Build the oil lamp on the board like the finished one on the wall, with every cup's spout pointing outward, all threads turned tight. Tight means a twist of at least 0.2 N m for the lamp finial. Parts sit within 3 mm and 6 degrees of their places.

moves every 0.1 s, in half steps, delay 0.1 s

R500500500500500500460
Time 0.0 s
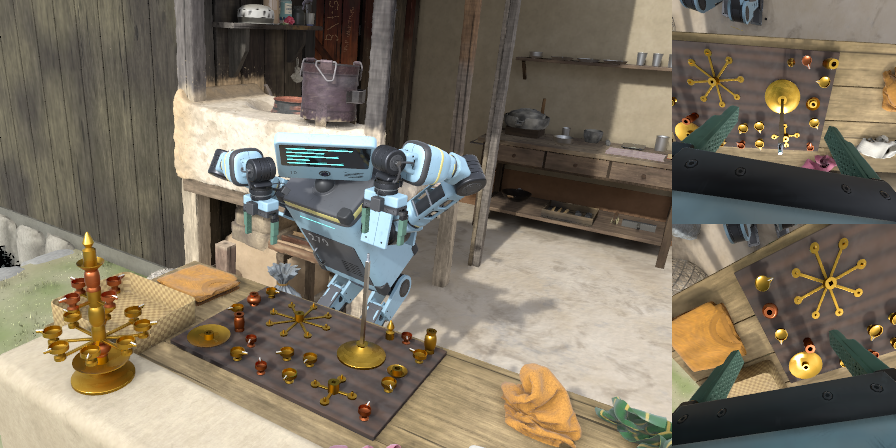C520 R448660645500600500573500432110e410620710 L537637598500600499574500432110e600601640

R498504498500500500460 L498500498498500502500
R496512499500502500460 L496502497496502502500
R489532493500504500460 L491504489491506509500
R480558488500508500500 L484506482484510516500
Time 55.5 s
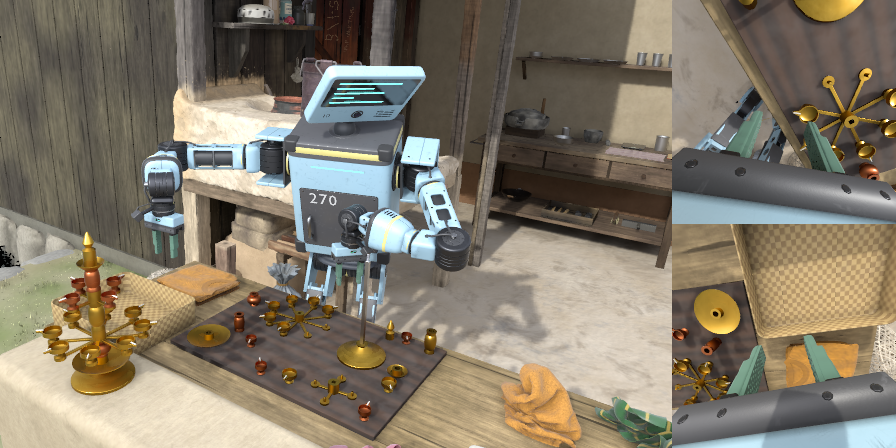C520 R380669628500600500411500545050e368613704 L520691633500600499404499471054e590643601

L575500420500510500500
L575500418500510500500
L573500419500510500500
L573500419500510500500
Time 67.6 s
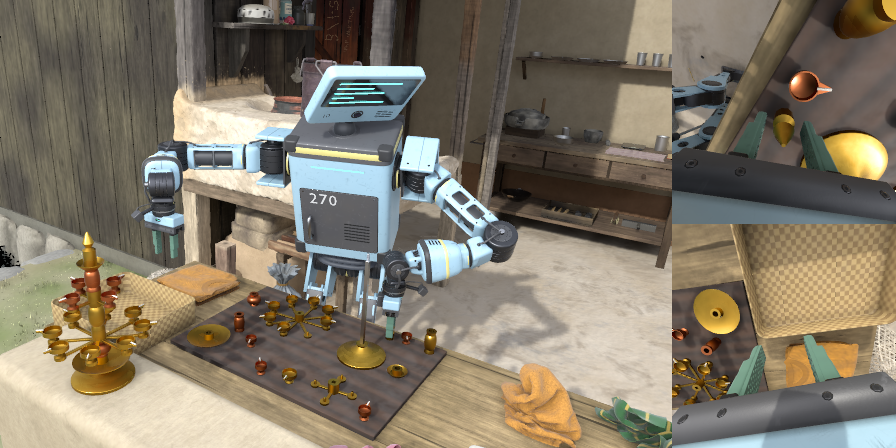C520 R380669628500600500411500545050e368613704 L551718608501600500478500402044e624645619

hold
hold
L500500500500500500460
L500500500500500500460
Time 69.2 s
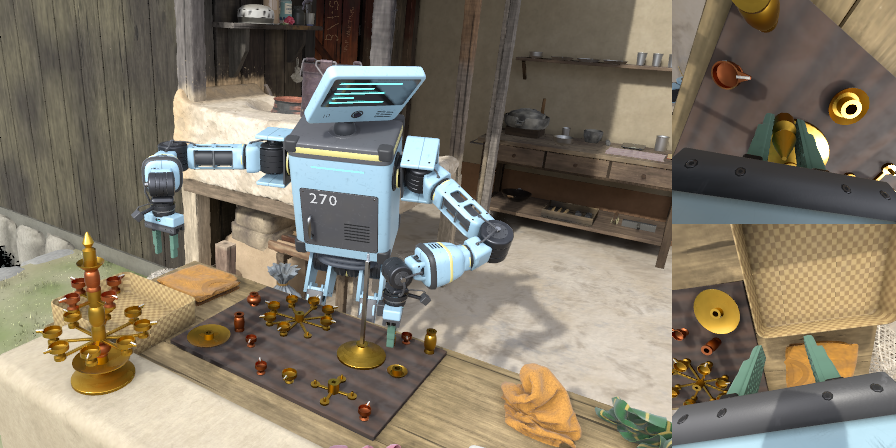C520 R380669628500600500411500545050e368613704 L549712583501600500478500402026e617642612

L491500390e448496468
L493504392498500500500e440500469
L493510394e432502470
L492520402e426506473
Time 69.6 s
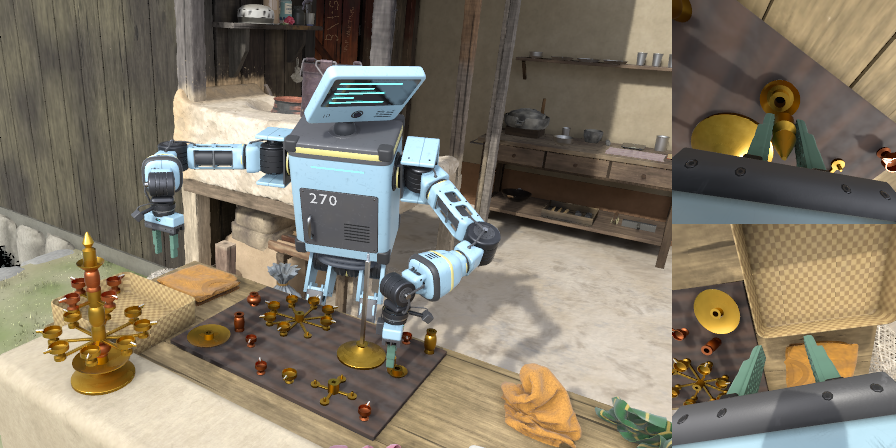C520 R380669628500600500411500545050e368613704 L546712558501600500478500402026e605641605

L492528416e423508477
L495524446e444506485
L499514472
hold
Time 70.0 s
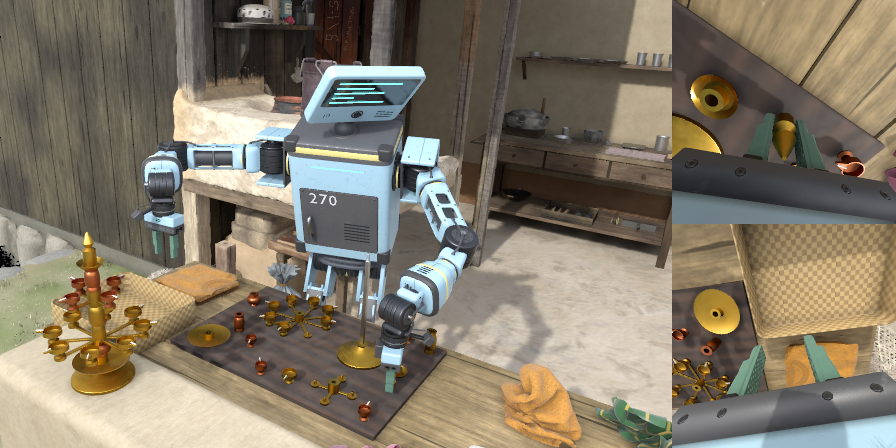C520 R380669628500600500411500545050e368613704 L545717541500600500478500402026e589642600

hold
hold
hold
L500500500
L500504500
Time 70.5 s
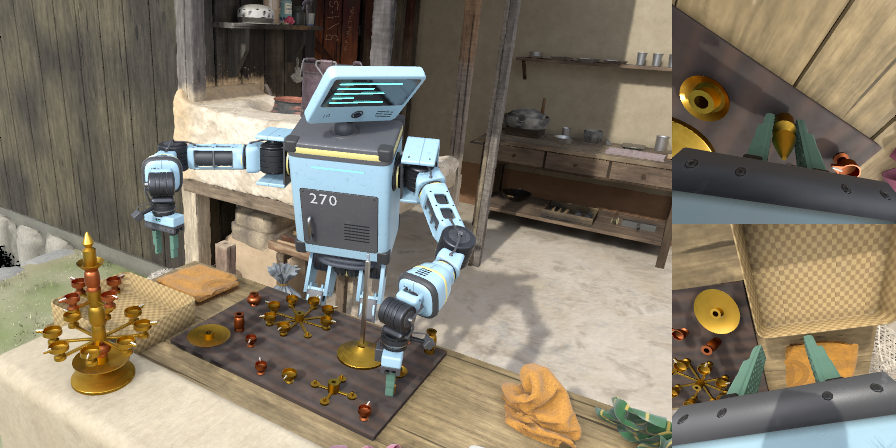C520 R380669628500600500411500545050e368613704 L545718540501600499478500402026e588643600

L500506500
L500506500
L500506500
L500508500
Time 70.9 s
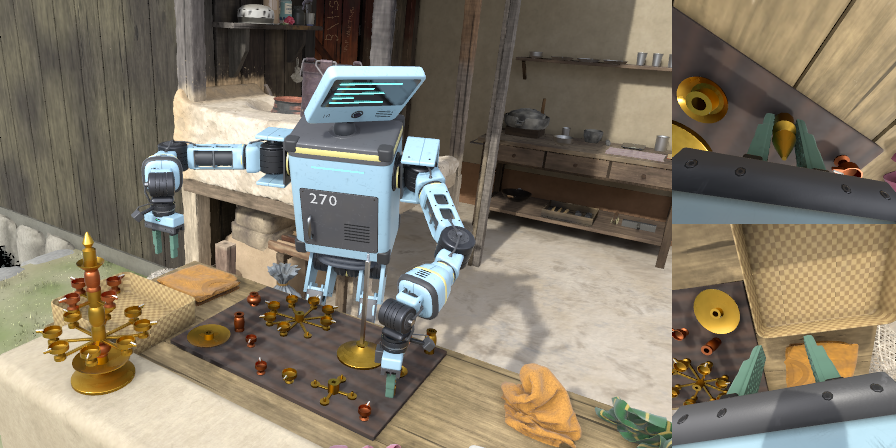C520 R380669628500600500411500545050e368613704 L545719540501600500478500402026e588643600

L500508500
hold
hold
L500500500502500500513
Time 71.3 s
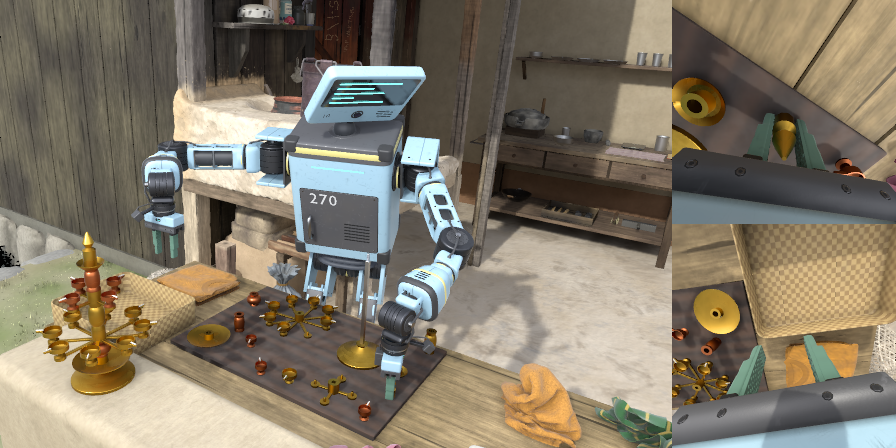C520 R380669628500600500411500545050e368613704 L545721540501600499478500402026e587644600

hold
hold
hold
hold
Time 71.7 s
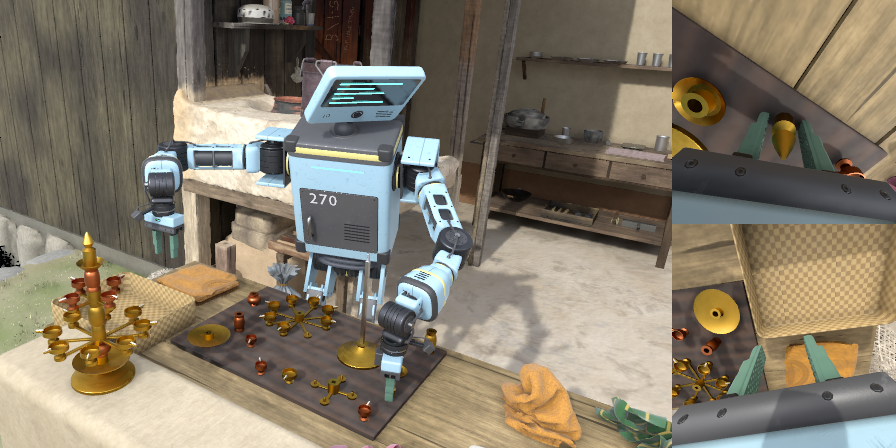C520 R380669628500600500411500545050e368613704 L545721540501600500478500402039e586644600

L500492500
L502482500500502500500
L508462497498506496500
L514444496497512492500
L524438495497520488500
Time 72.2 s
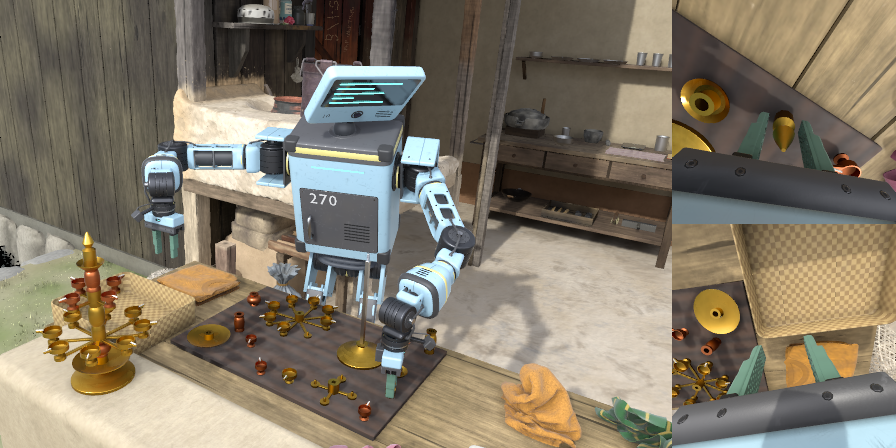C520 R380669628500600500411500545050e368613704 L546716539502600499476500403039e589642600

L530440494496528484533
L533442492494530483500
L533442492492530483500
L532446496492530481500
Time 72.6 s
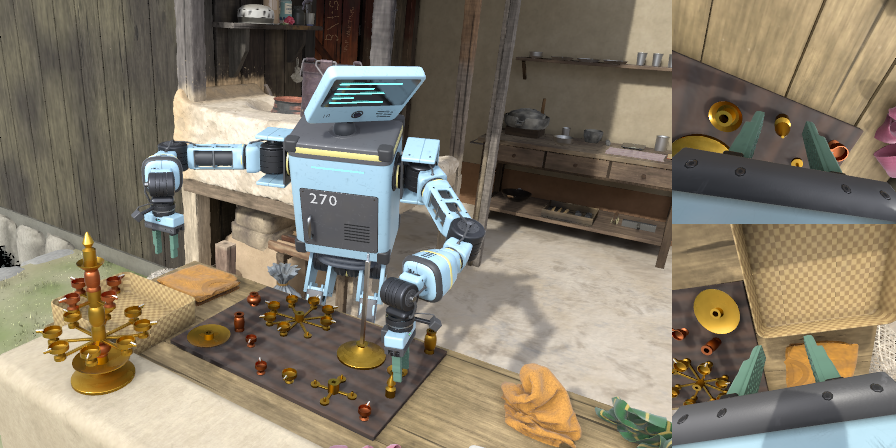C520 R380669628500600500411500545050e368613704 L551703538512599494458500409057e594635599

L531452502492530483500e532466502
L528466519490530483500
L527480537488530485500
L522492550488530485500
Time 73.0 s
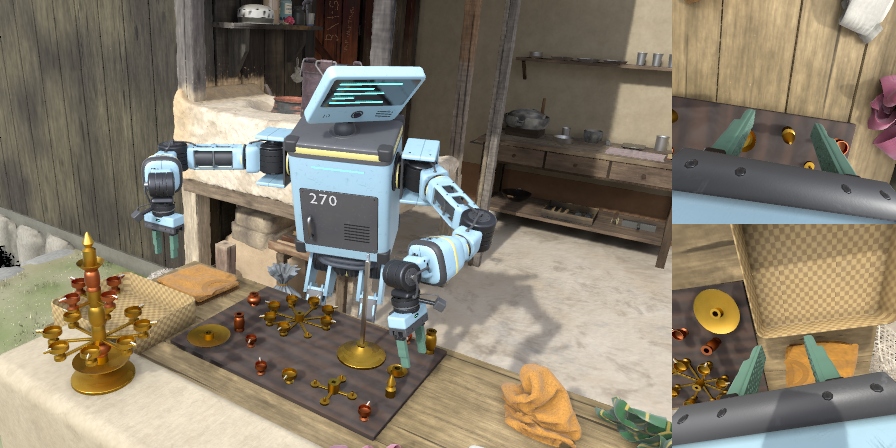C520 R380669628500600500411500545050e368613704 L558692539523596483439500421072e602628600

L521496556488530485500
L515500559486530488500
L511500559487530490500
L507498558485530490500
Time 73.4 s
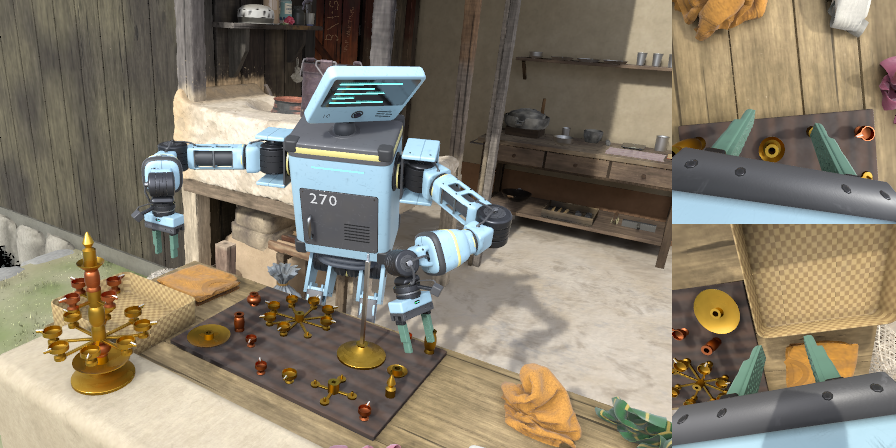C520 R380669628500600500411500545050e368613704 L563691551527591467422500438072e614627605

L503500556485530490500
L496508549485530490500
L489518538483530490500
L477532523483532492500
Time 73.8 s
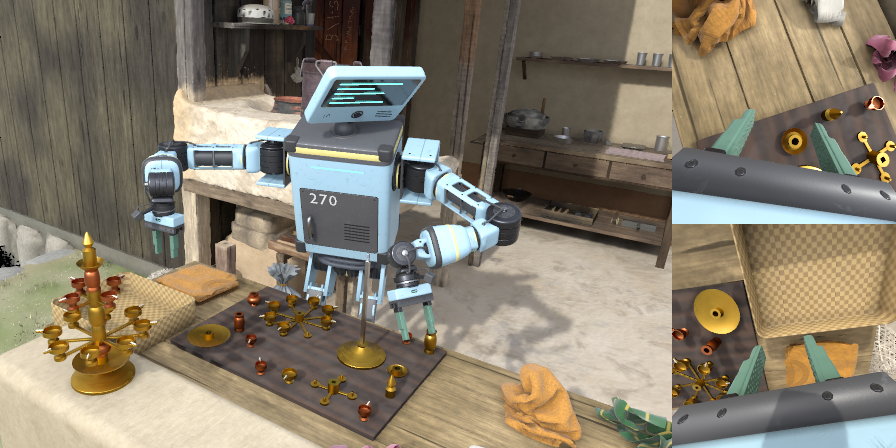C520 R380669628500600500411500545050e368613704 L564691563524583450410501457072e622628611

L469544512483532494500
L464552504483530496500e483526496
L462554503483528496500
L468552502484524498500
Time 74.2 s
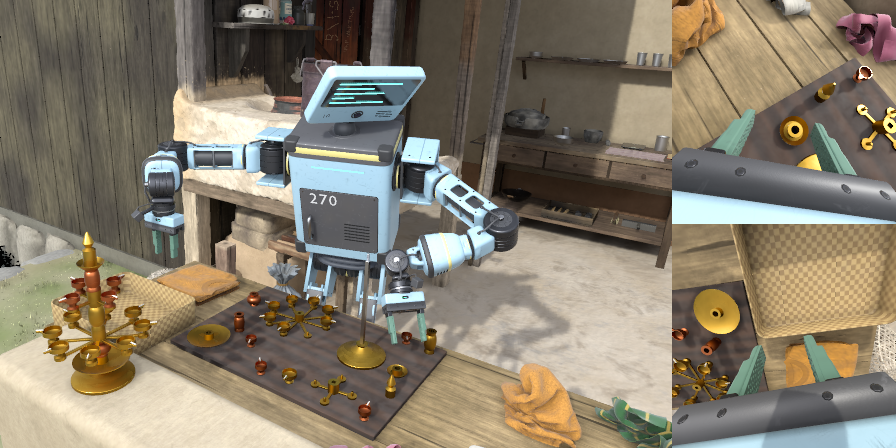C520 R380669628500600500411500545050e368613704 L557700566514575435402501480072e621633611

L476550501488520499500
L486536500492512501500
L494522501496506500500
L498510500
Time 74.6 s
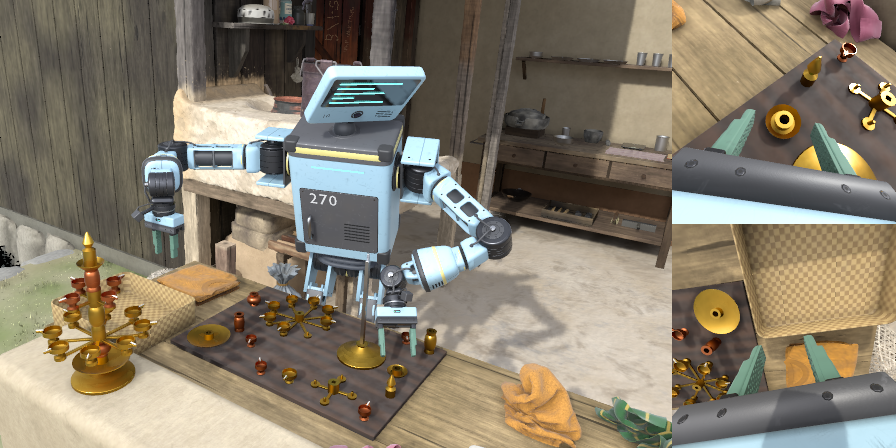C520 R380669628500600500411500545050e368613704 L552711567505568427400501495072e618639611

hold
hold
hold
L501506496
L501514488
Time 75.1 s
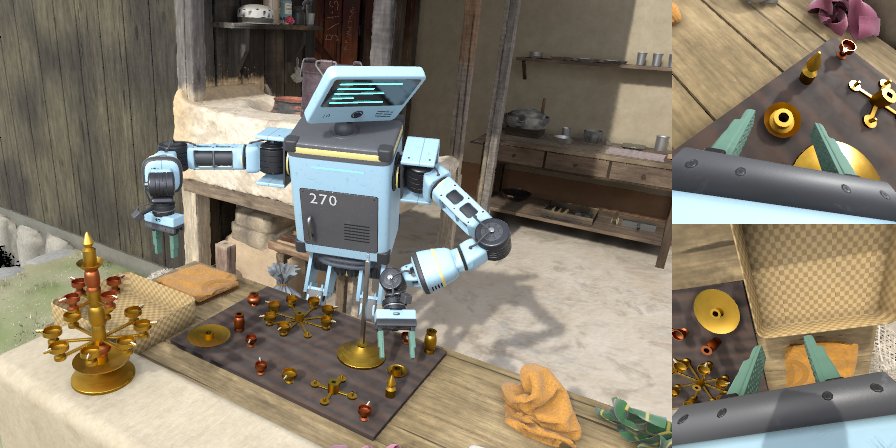C520 R380669628500600500411500545050e368613704 L552712567504568426400501495072e617640611

L500528480
L501534474
L502528480
L501514490
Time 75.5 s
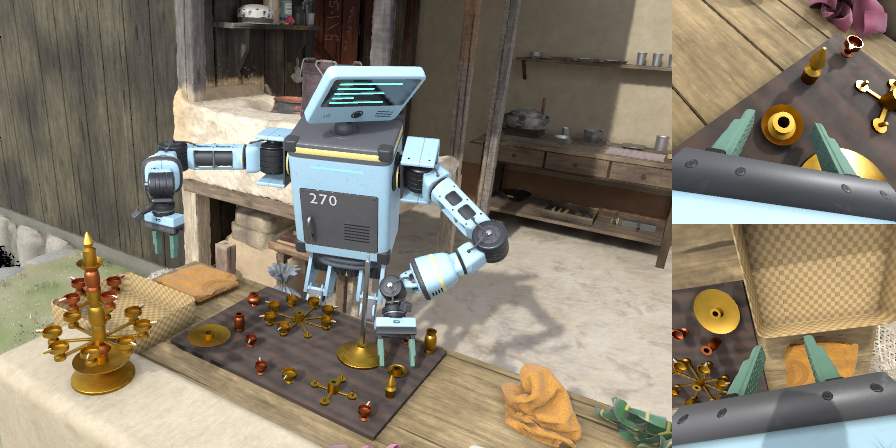C520 R380669628500600500411500545050e368613704 L552717563504568426400502495072e615642611

L500504496
hold
hold
L500500500500502500460
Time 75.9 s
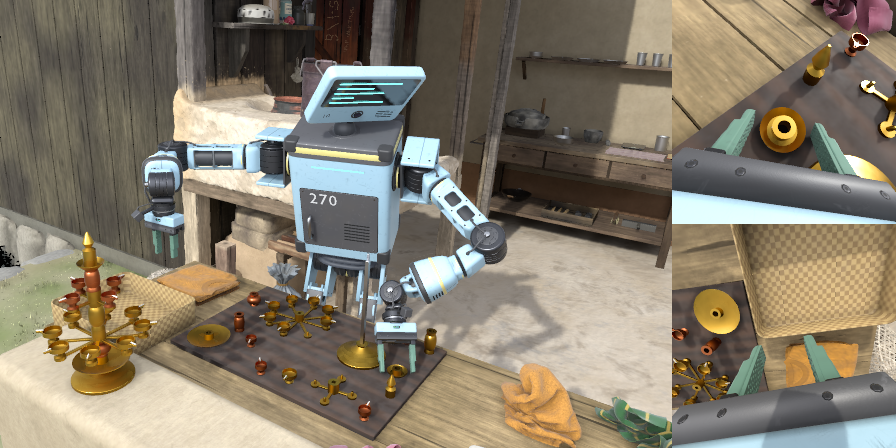C520 R380669628500600500411500545050e368613704 L552719561504568427400501495072e615643611

L500500500500500500460
L500500500500500500460
L500500500500500500490
L500498500500500500490
L502490502500500500490
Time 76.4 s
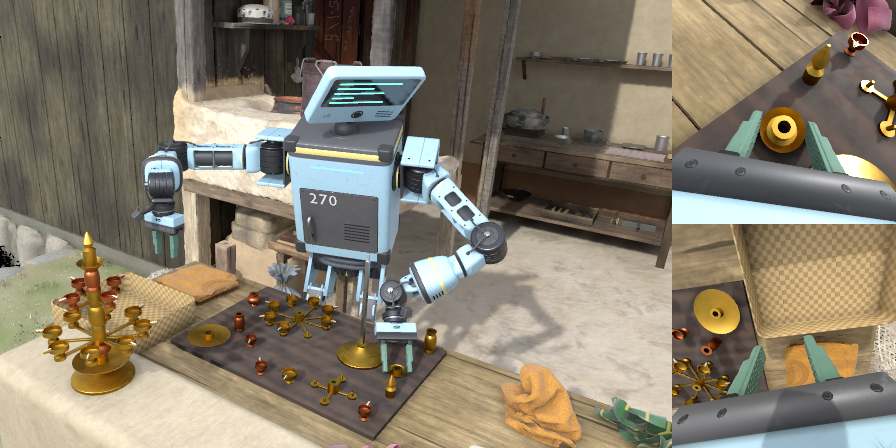C520 R380669628500600500411500545050e368613704 L552719561504568427400501496055e615643611

L502476504
L504452516
L506434532e527466505
L497442555e519476504
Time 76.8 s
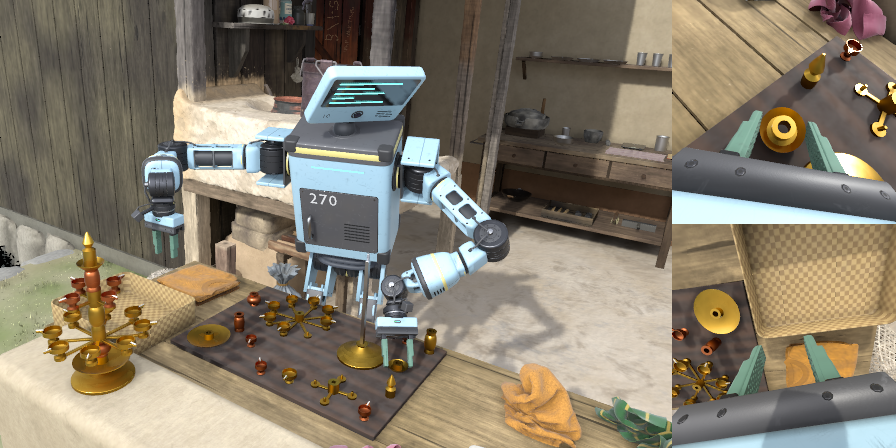C520 R380669628500600500411500545050e368613704 L552714563504568427400501496055e617640611

L483464579
L473484592
L466494599
L464500601
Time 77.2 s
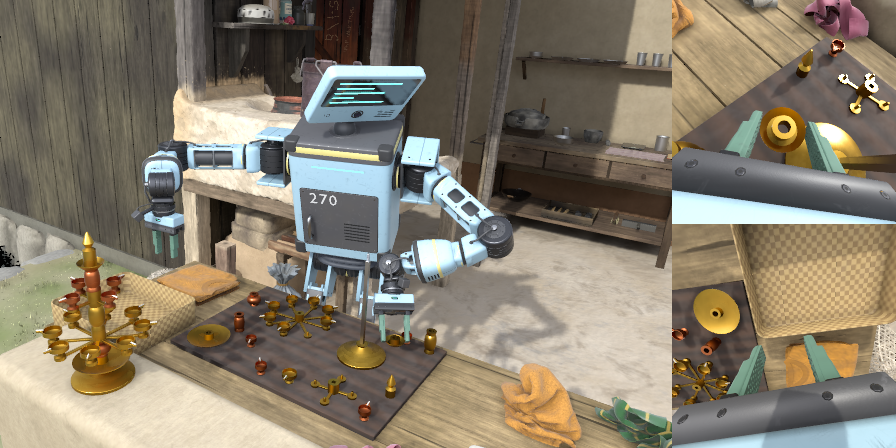C520 R380669628500600500411500545050e368613704 L550705579504568427400501496055e619639612

L461500595
L450500573500496500500e432548486
L435500542500494500500e415544480
L416502504500492500500
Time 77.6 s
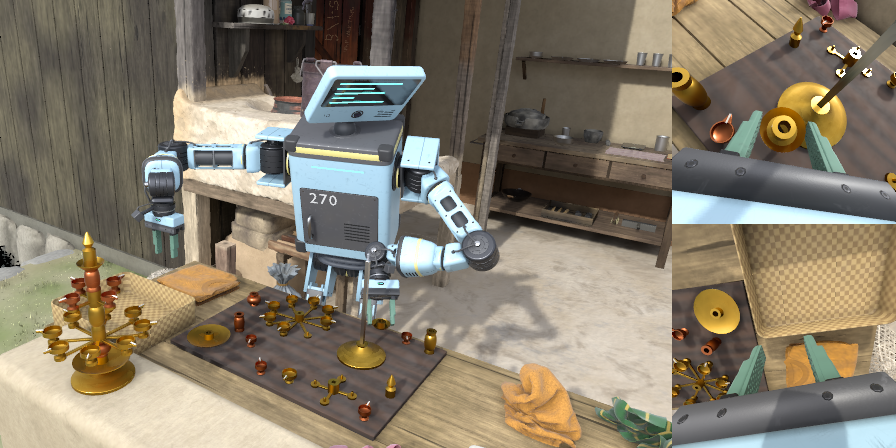C520 R380669628500600500411500545050e368613704 L541704599505568426400501495055e607650611

L405502477500488500500
L399500468500488500500
L397500466500488500500
L401504464500488502500
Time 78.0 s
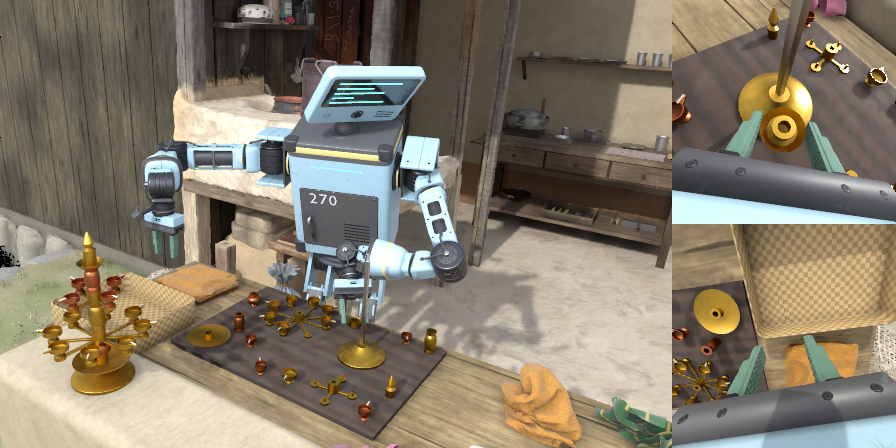C520 R380669628500600500411500545050e368613704 L520705597511568427401502487055e585657607

L404508459500488502500
L413522448500488500500
L422534441500488500500
L432540440500490502500
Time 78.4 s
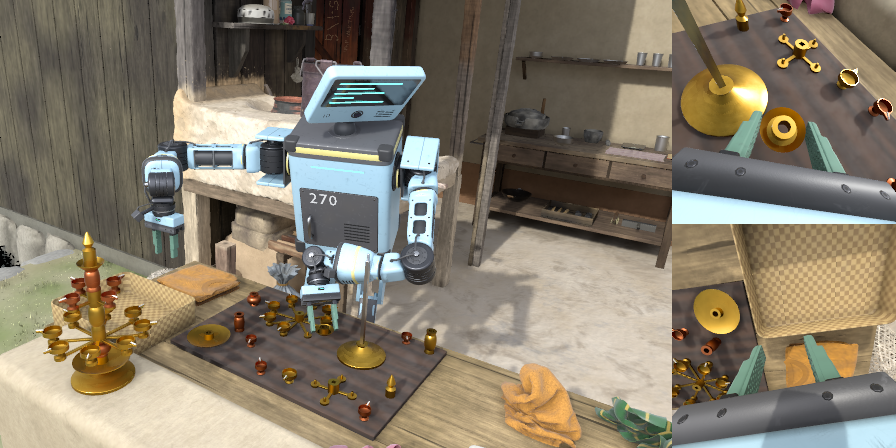C520 R380669628500600500411500545050e368613704 L499707587518568429403502477055e563660609

L443540447498492502500
L465532464
L484520482500498500500
L495510493500500500500
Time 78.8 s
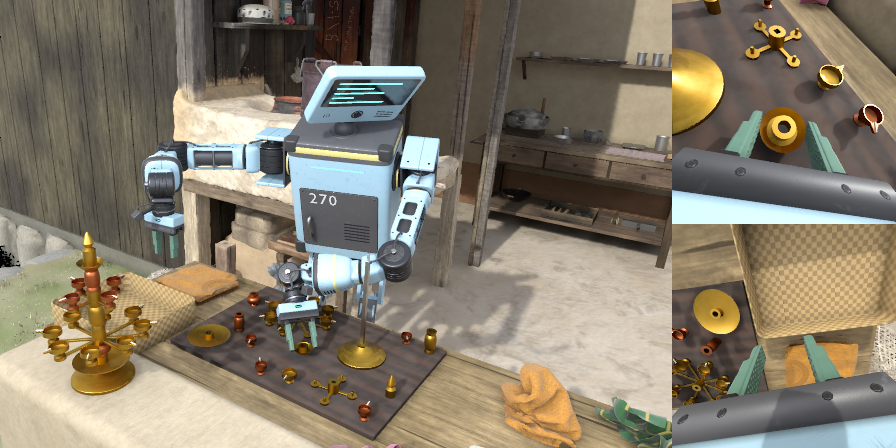C520 R380669628500600500411500545050e368613704 L487715577523568430405501470055e549660613

L500504498
hold
hold
hold
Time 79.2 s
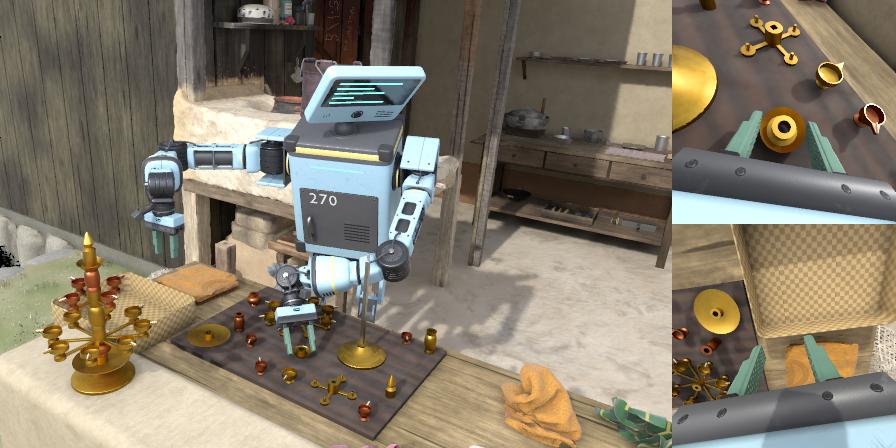C520 R380669628500600500411500545050e368613704 L486717576523568430405501470055e548660613

L500504500
L500508500
L500512500
L500510500
L500506500
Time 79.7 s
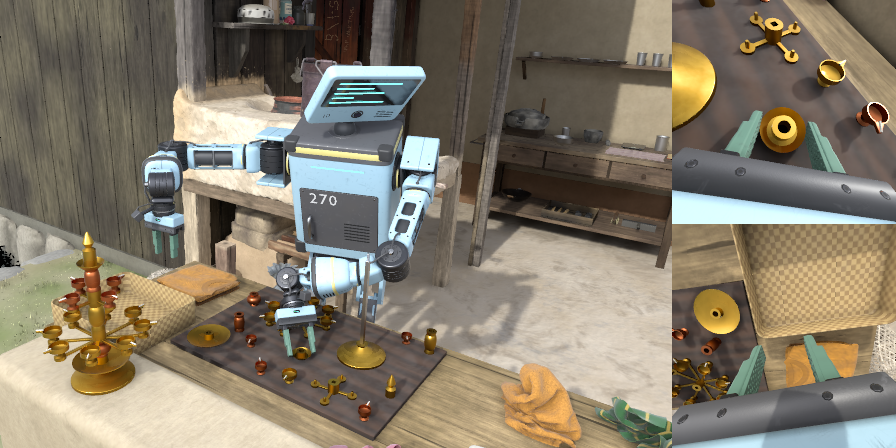C520 R380669628500600500411500545050e368613704 L486719576523568430405501470055e548661614

hold
hold
L500500500500500500513
hold
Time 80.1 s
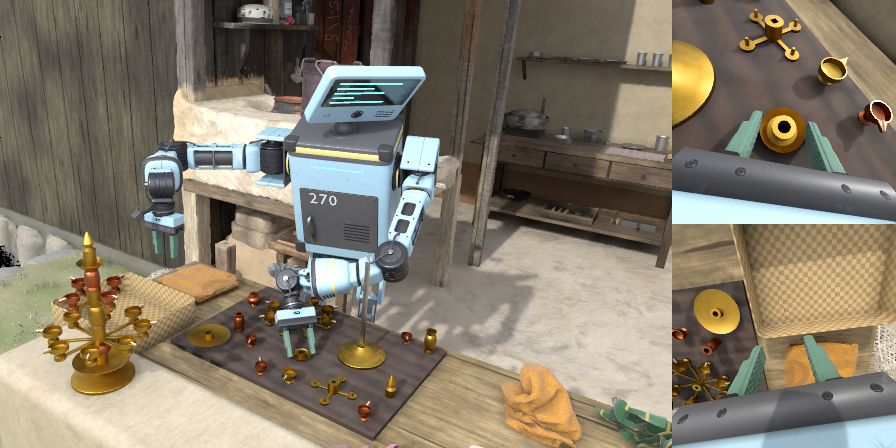C520 R380669628500600500411500545050e368613704 L486719576523568430405501470055e548661614

hold
hold
L498498502
L497492506
L494478519
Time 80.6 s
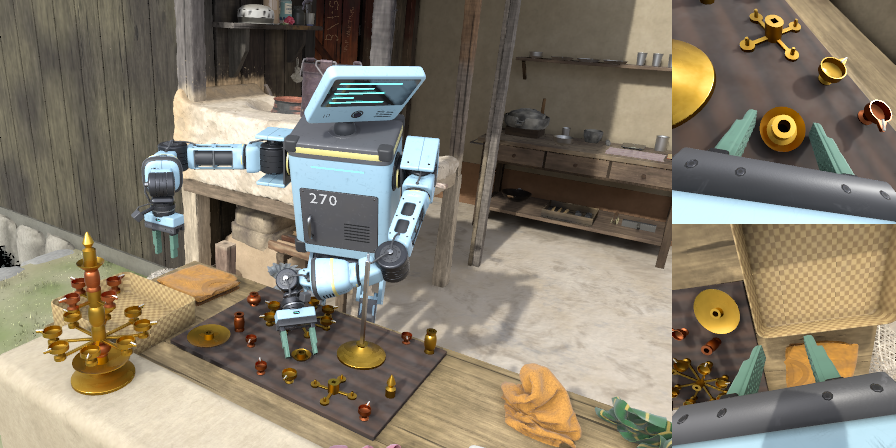C520 R380669628500600500411500545050e368613704 L486719576523568430405501470068e548661614

L488456536
L482434549e487482492
L478418551e480476488
L484416548e480472488
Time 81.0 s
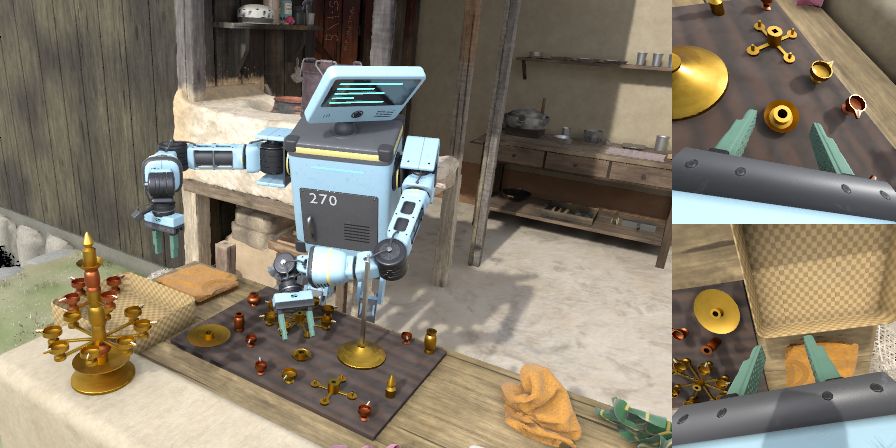C520 R380669628500600500411500545050e368613704 L483708585523568430405501470068e546659613

L495430545500500500500e480442470
L509444541e478404454
L540466545e492400453
L571484552e511416460
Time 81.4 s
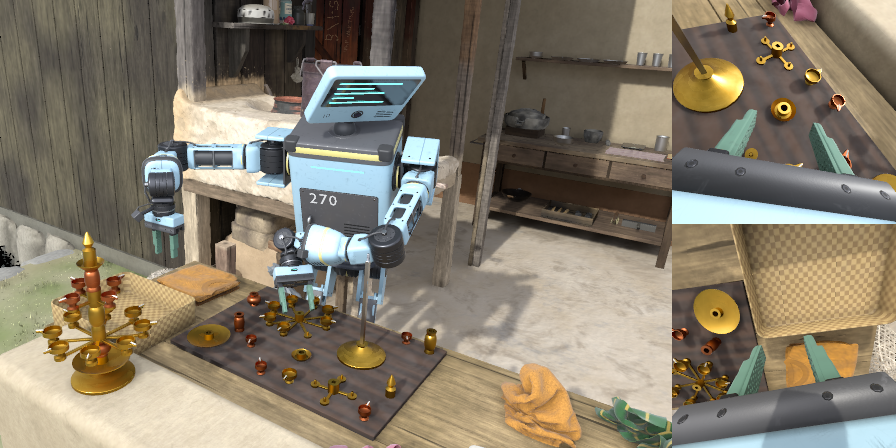C520 R380669628500600500411500545050e368613704 L483693595522567429404500471068e542646607

L593498551e526436467
L601500548e531448474
L604502542e530450478
L605502535e524442481
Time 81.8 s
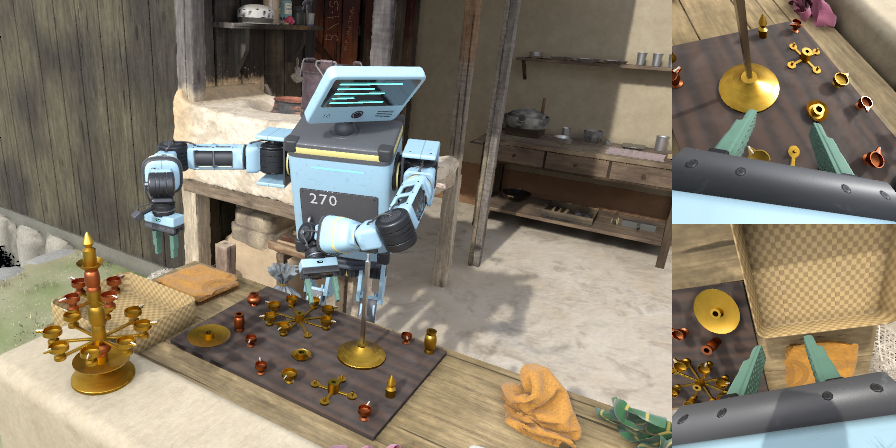C520 R380669628500600500411500545050e368613704 L503692606521567429404500471068e546631599

L608502525502498498500e522436483
L608502511e523430487
L605502499e527436491
L596502494e543458491
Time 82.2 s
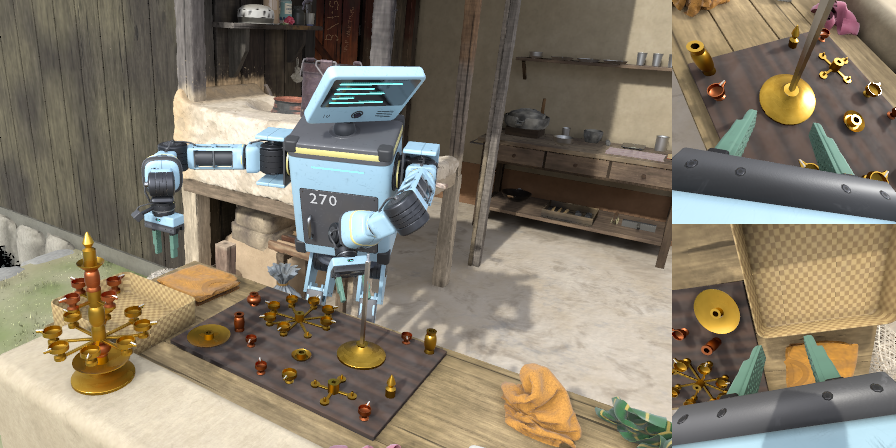C520 R380669628500600500411500545050e368613704 L526692610521567429404500471068e552617595

L570502495
L538500495
L516500498
L504500500500498498500
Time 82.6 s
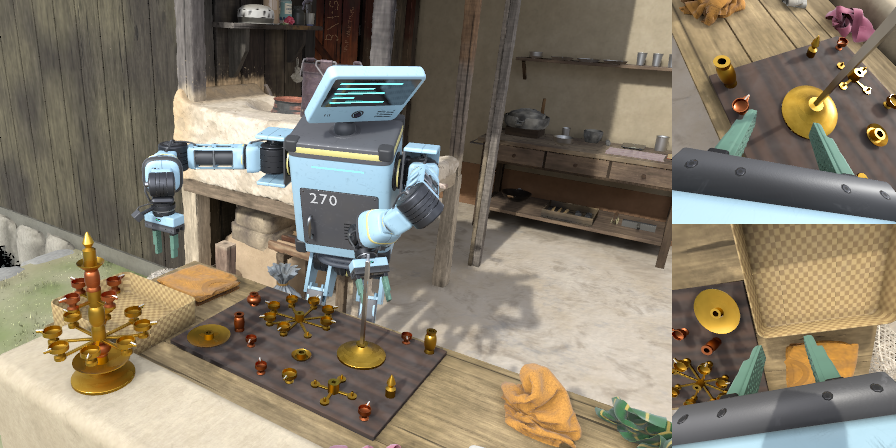C520 R380669628500600500411500545050e368613704 L539692608522568430404500470068e560611593

hold
hold
hold
B500501499
B501504498
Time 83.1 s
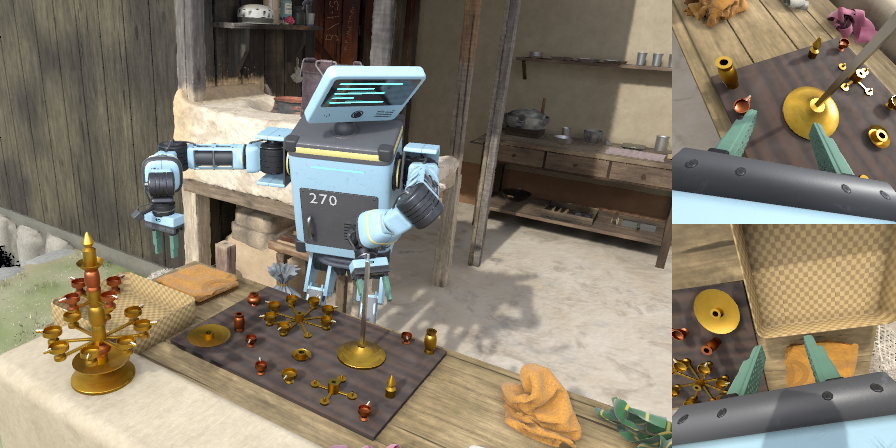C520 R380669628500600500411500545050e368613704 L539692608523567430405501470068e560611593

B503509496
B504513494
B505516492
B506519490
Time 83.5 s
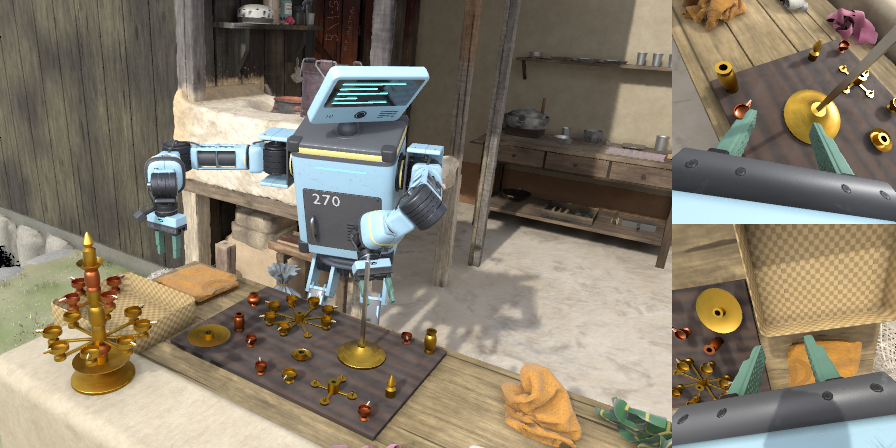C520 R382669628500600500411500547050e371613704 L541692606522567429404501471068e561611591

B507522488
B508525486
B509528485
B510531485
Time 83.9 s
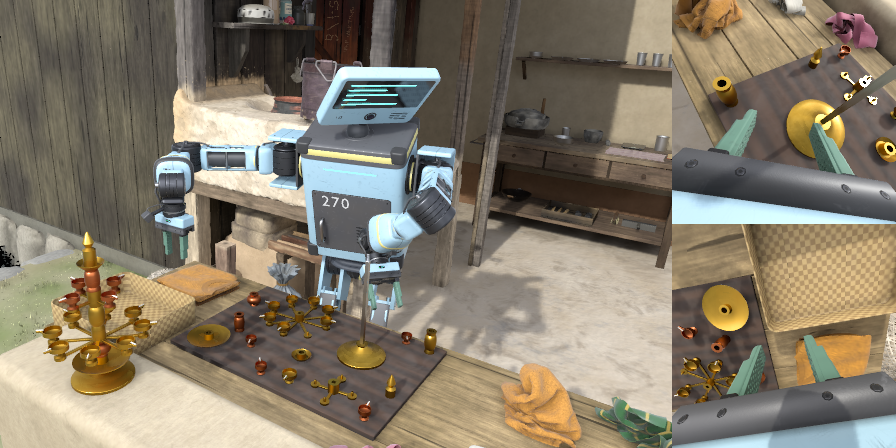C520 R389669627500600500413500550050e379613703 L546692599519567429403501475068e566611584

B510533484
B511534482
B511535481
B512536481
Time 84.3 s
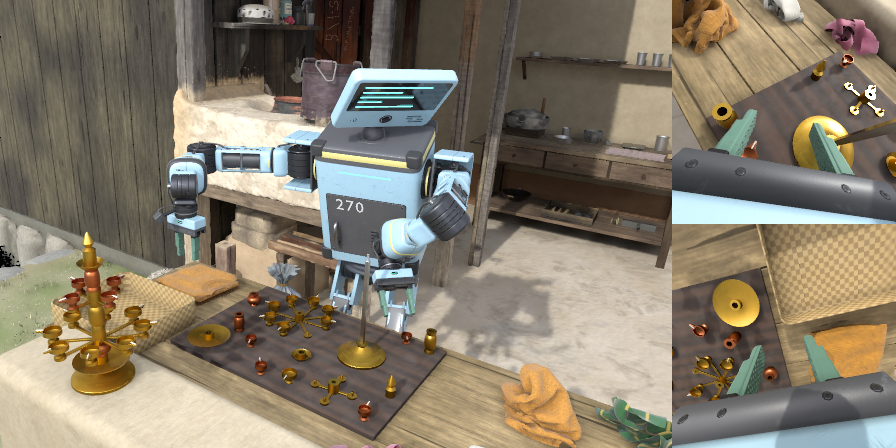C520 R398669625500600500416500554050e392613702 L554692589515567428402501480068e572611573

B512537481
B512538480
B512538480
B512537481
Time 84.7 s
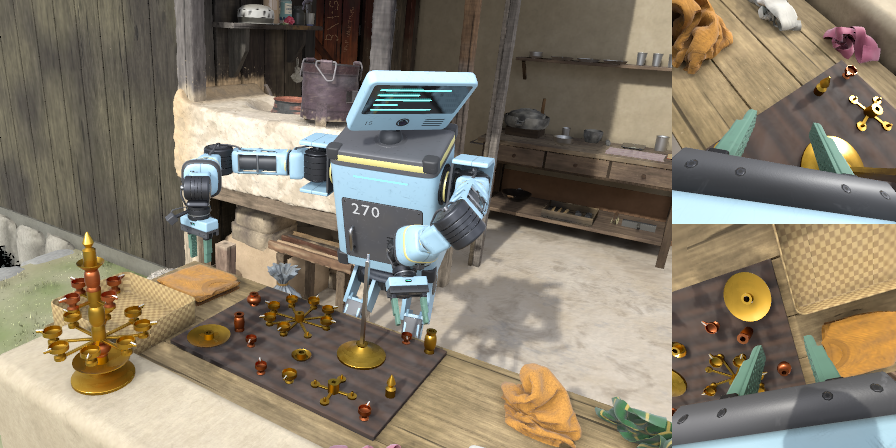C520 R408669623500600500420500559050e407613700 L561692577511567427401501486068e579611560

B512536481
B511535481
B510534482
B510532484
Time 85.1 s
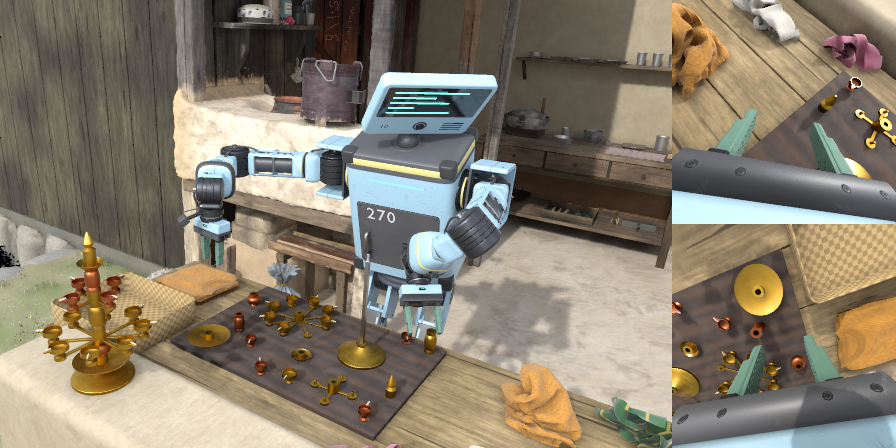C520 R417669620500600500423500564050e421613697 L568692565507567426400501492068e584611547

B509529485
B509527486
B508524487
B507521489
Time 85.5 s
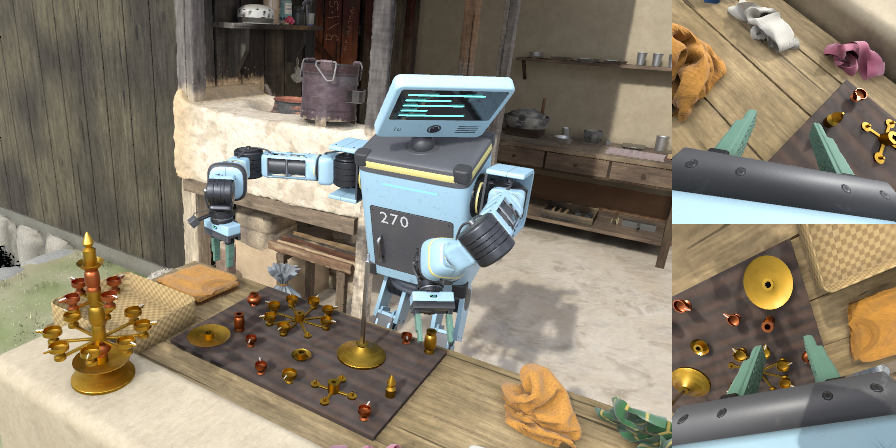C520 R425669617500600500426500567050e432613694 L573692555503567426400501496068e589611537

B505518491
B504515493
B503511494
B502507496
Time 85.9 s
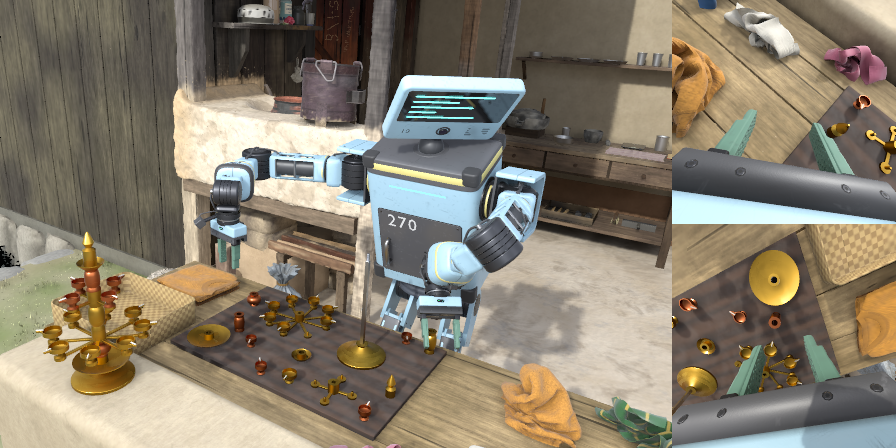C520 R429669615500600500428500569050e439613691 L576692550501567426400501499068e591611530

hold
hold
R502506498500496500496 L499496494
R507516491500492500500 L502494480
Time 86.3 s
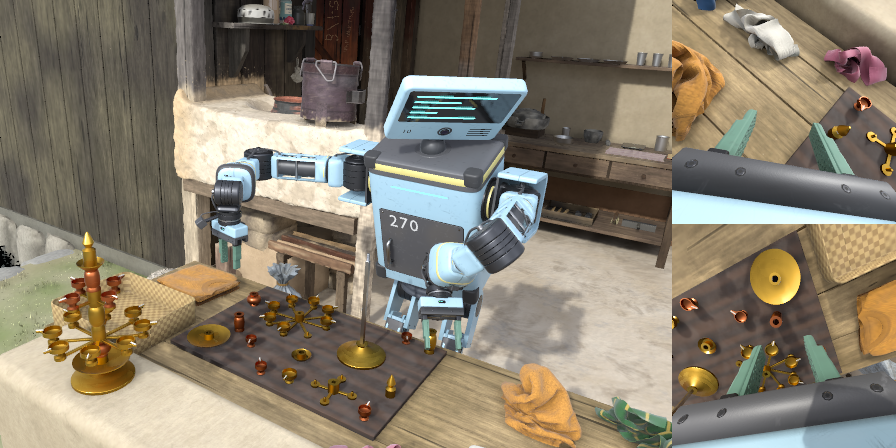C520 R430669615500600500428500569049e441613691 L576692549501567426400501499068e591611528

R517536478500482500500 L502488453
R526554467500472500500 L503480427
R532566462500466500500 L507472412
R533570460500462500500 L515468406e614456476
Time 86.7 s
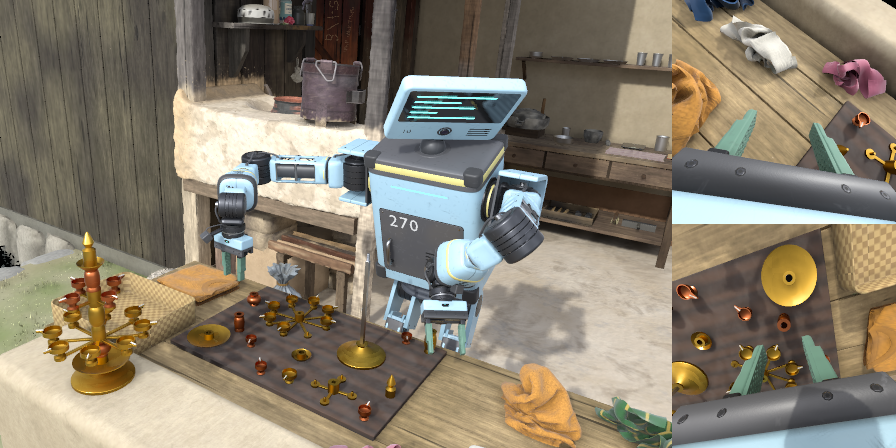C520 R434679609500600500418500557046e440615687 L577688537501567426400501499068e600604525

R533570460500462500500 L525466406e646484476
R535570457500464500500 L537468411e656502487
R535570457498462502500 L546466416500502502500e660510505
R531570460498462502500 L552464419e660522521
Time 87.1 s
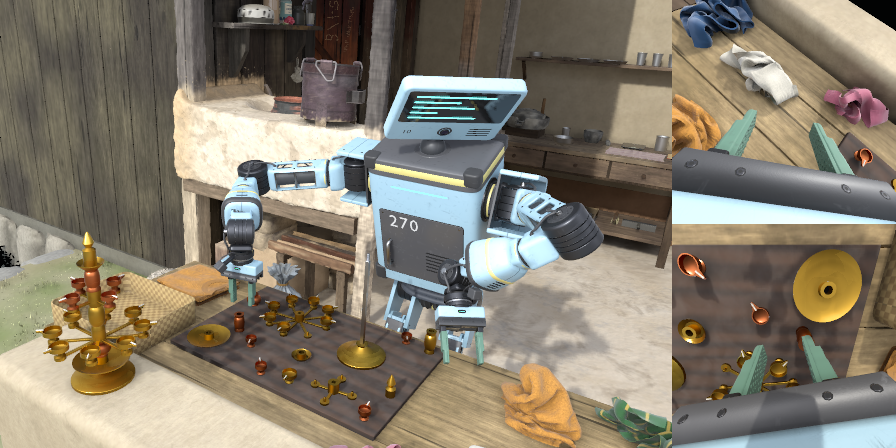C520 R441694600500600500405500531046e439621676 L583681516501568427400501499068e629598521

R528568466500468500500 L561464424e653530536
R525566473500474500500 L568466429e643534547
R516548482500484500500 L575468438e634538560
R505526491 L582466448e624538571
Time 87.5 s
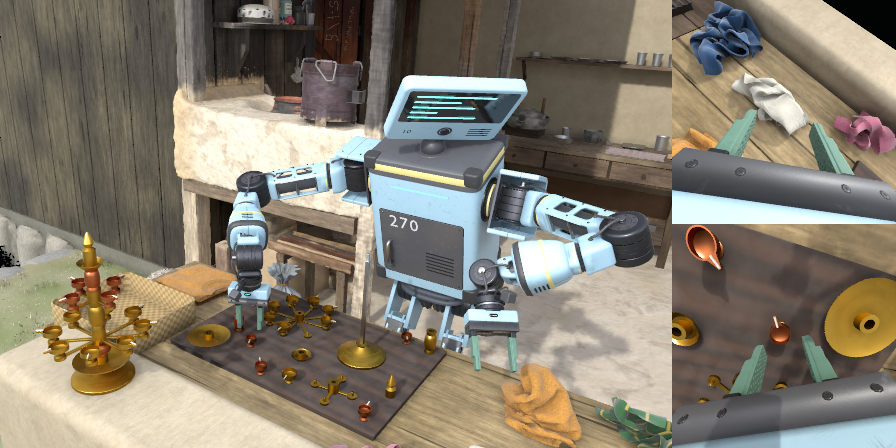C520 R447709593500600501400500508046e440627665 L597673500500568427400500500068e662604527

R500508498498498500500 L583468457498500500500
L577478468
L550482478
L525492489
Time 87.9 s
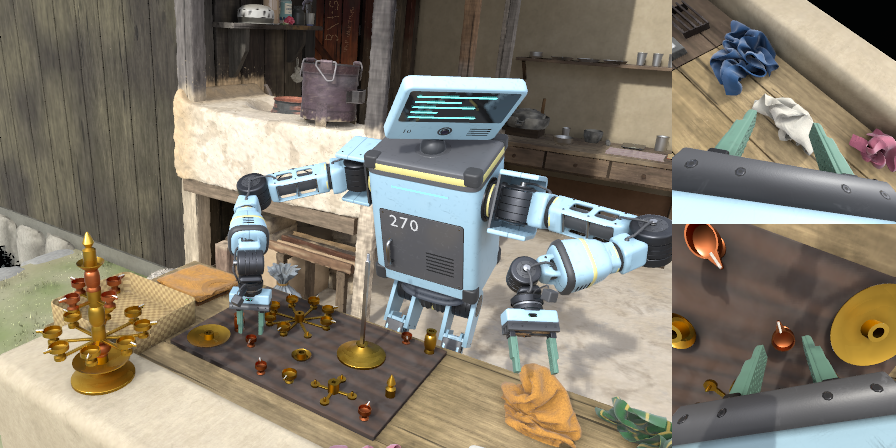C520 R447711592500600500400500506046e441629664 L614667491500568427400500500068e686610542

L509496495
hold
R500500500
hold
R500502500
